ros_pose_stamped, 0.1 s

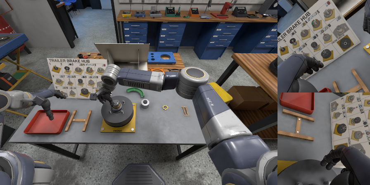R 457 179 170, -11 -18 -98, 49 85 -21, 55, tips 19 17 124, 24 87 125, 6 87 125, -10 40 66, -22 39 60. L 388 397 239, 0 0 -100, -100 0 0, 96, tips 15 12 123, 21 -106 124, 4 -106 125, -13 -107 122, -28 -104 102. Base. Head 0 50. Camera 111 6 677, 64 0 -77, 0 -100 0
right_pose: {position: {x: 0.4566, y: 0.1792, z: 0.1699}, orientation: {x: -0.256, y: -0.961, z: 0.102, w: 0.029}}
right_gripper: {position: 0.0553}
right_thumb: {thumb_x: 0.0186, thumb_y: 0.0167, thumb_z: 0.1243}
right_index: {index_x: 0.0238, index_y: 0.0868, index_z: 0.1255}
right_middle: {middle_x: 0.0064, middle_y: 0.0871, middle_z: 0.1255}
right_ring: {ring_x: -0.0101, ring_y: 0.0402, ring_z: 0.0660}
right_little: {little_x: -0.0215, little_y: 0.0391, little_z: 0.0599}
left_pose: {position: {x: 0.3877, y: 0.3975, z: 0.2388}, orientation: {x: -0.707, y: 0.707, z: 0.001, w: 0.000}}
left_gripper: {position: 0.0960}
left_thumb: {thumb_x: 0.0151, thumb_y: 0.0120, thumb_z: 0.1231}
left_index: {index_x: 0.0211, index_y: -0.1057, index_z: 0.1242}
left_middle: {middle_x: 0.0040, middle_y: -0.1062, middle_z: 0.1253}
left_ring: {ring_x: -0.0125, ring_y: -0.1069, ring_z: 0.1215}
left_little: {little_x: -0.0281, little_y: -0.1044, little_z: 0.1022}
base: {forward: 0.0000, left: 0.0000, turn_left: 0.000}
head: {pan: -0.001, tilt: 0.871}

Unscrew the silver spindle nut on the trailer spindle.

right_pose: {position: {x: 0.4640, y: 0.1547, z: 0.1681}, orientation: {x: -0.261, y: -0.960, z: 0.093, w: 0.026}}
right_gripper: {position: 0.0686}
right_thumb: {thumb_x: 0.0212, thumb_y: 0.0027, thumb_z: 0.1237}
right_index: {index_x: 0.0237, index_y: 0.0870, index_z: 0.1255}
right_middle: {middle_x: 0.0063, middle_y: 0.0872, middle_z: 0.1255}
right_ring: {ring_x: -0.0097, ring_y: 0.0402, ring_z: 0.0660}
right_little: {little_x: -0.0211, little_y: 0.0392, little_z: 0.0603}
left_pose: {position: {x: 0.3877, y: 0.3949, z: 0.2399}, orientation: {x: -0.707, y: 0.707, z: 0.002, w: 0.001}}
base: {forward: -0.0003, left: 0.0000, turn_left: 0.000}
